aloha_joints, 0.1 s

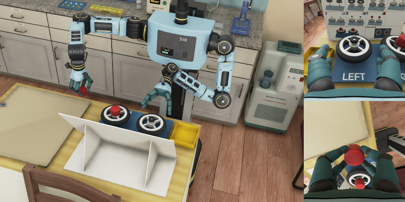R joints 98 80 -94 109 -87 93 47, 425 -380 134, 0 1 -100, -95 31 0, 25, tips 19 -20 129, 19 21 130, -19 21 130, -19 -21 130. L joints 17 14 -77 130 -47 -97 153, 387 -7 108, 93 -1 -37, -1 -100 0, 112, tips 19 66 131, 19 -66 131, -19 -66 131, -19 66 131. Torso joints 691. Base. Camera 1495 290 1112, -73 -21 -64, -31 95 4
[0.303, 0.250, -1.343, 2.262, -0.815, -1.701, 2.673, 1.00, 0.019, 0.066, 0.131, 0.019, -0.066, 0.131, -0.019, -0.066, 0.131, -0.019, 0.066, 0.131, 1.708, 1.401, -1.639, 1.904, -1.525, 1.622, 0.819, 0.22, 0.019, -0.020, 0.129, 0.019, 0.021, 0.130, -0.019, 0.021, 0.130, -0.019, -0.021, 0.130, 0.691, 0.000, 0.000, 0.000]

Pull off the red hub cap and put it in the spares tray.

[0.303, 0.250, -1.342, 2.262, -0.815, -1.701, 2.673, 1.00, 0.019, 0.066, 0.131, 0.019, -0.066, 0.131, -0.019, -0.066, 0.131, -0.019, 0.066, 0.131, 1.624, 1.478, -1.683, 1.822, -1.584, 1.514, 0.690, 0.09, 0.018, 0.008, 0.115, 0.021, -0.023, 0.099, -0.017, -0.023, 0.099, -0.017, 0.023, 0.100, 0.691, 0.000, 0.000, 0.000]
